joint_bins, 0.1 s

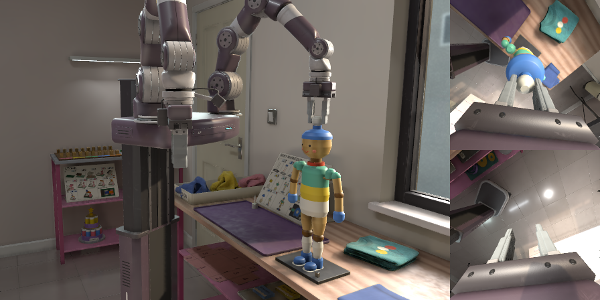R joints 40 13 19 117 1 30 97, 306 -394 447, 0 0 -100, 68 -73 0, 45. L joints 0 11 19 104 0 47 -88, 418 187 508, -1 0 -100, 100 2 -1, 35. Torso joints 994. Base. Camera 856 -1091 606, -52 84 -15, 85 53 1

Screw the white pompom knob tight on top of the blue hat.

128 128 128 128 128 128 128 122 128 128 128 128 128 127 133 0 128 128 128 128
